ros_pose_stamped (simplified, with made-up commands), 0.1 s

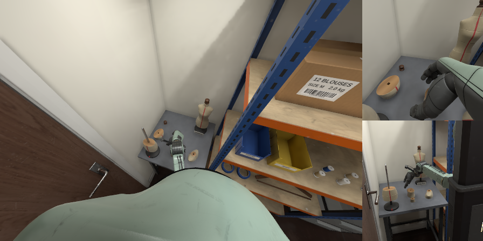R 501 264 141, 8 50 -86, 99 -14 1, 77, tips 19 8 149, 27 104 150, 5 104 150, -17 105 145. Base. Head 21 52. Camera 100 27 975, 57 22 -79, 36 -93 0
pose: {position: {x: 0.5011, y: 0.2642, z: 0.1408}, orientation: {x: -0.728, y: -0.634, z: -0.200, w: 0.170}}
gripper: {position: 0.0774}
thumb: {thumb_x: 0.0192, thumb_y: 0.0076, thumb_z: 0.1490}
index: {index_x: 0.0272, index_y: 0.1040, index_z: 0.1500}
middle: {middle_x: 0.0048, middle_y: 0.1044, middle_z: 0.1502}
ring: {ring_x: -0.0165, ring_y: 0.1049, ring_z: 0.1455}
base: {forward: 0.0000, left: 0.0000, turn_left: 0.000}
head: {pan: 0.366, tilt: 0.916}

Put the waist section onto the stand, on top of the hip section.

pose: {position: {x: 0.4980, y: 0.2549, z: 0.1350}, orientation: {x: -0.779, y: -0.562, z: -0.227, w: 0.160}}
gripper: {position: 0.0772}
thumb: {thumb_x: 0.0191, thumb_y: 0.0080, thumb_z: 0.1489}
index: {index_x: 0.0271, index_y: 0.1038, index_z: 0.1500}
middle: {middle_x: 0.0049, middle_y: 0.1037, middle_z: 0.1503}
ring: {ring_x: -0.0165, ring_y: 0.1051, ring_z: 0.1455}
base: {forward: 0.0001, left: 0.0000, turn_left: 0.000}
